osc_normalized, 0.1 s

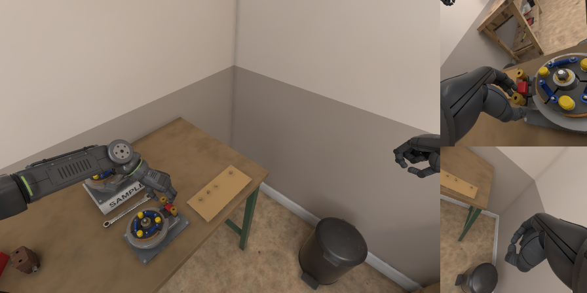R 421 -428 291, 0 0 -100, 95 31 0, 0, tips 15 32 90, 16 47 92, 5 37 62, -8 34 55, -18 33 50. L 500 167 78, -1 -1 -100, 18 98 -1, 33, tips 13 -18 105, 19 -66 105, 5 -61 106, -8 -34 55, -18 -33 50. Base. Camera 136 -4 641, 73 -2 -68, -3 -100 0

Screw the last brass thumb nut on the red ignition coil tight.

[0.000, 0.000, 0.000, 0.000, 0.000, 0.000, 1.00, 0.000, 0.000, 0.000, 0.000, 0.000, 0.000, 0.000, 0.000, 0.000, 0.000, 0.000, 0.000, 0.000, 0.000, 0.000, -0.001, -0.004, 0.013, 0.004, -0.003, 0.083, 0.21, 0.000, 0.000, 0.000, 0.006, 0.006, 0.000, 0.000, 0.000, 0.000, 0.000, 0.000, 0.000, 0.000, 0.000, 0.000, 0.000, 0.000, 0.000]
